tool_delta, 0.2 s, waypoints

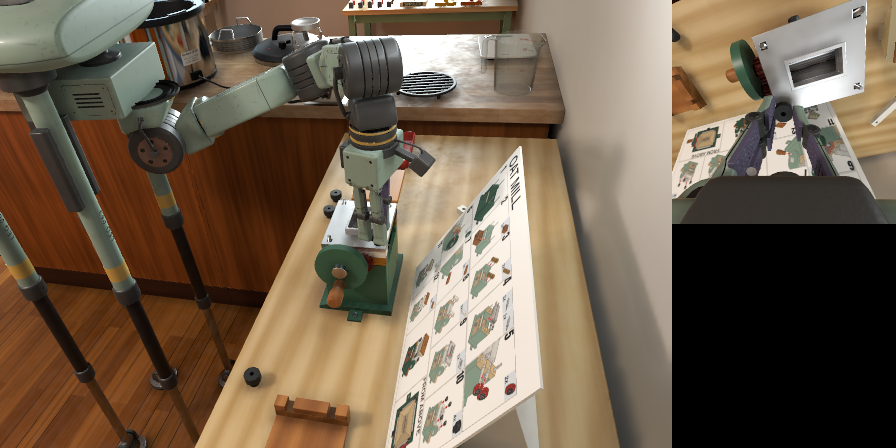R 22 473 620, 0 100 0, 51 0 86, 23. Base. Camera 645, -5 60 80, 100 9 0

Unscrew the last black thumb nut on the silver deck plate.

R500499500500500441491 B500500500
